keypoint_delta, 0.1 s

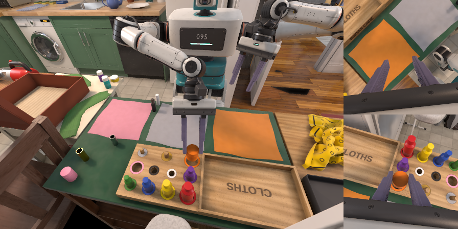R 48 450 290, -3 82 -57, -100 0 5, 41. L 260 375 537, -25 94 -23, -68 0 73, 62. Base. Camera 553, -3 70 71, 100 5 0

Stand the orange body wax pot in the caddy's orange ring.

R501516500492499500509499499 L500500500 B500500500
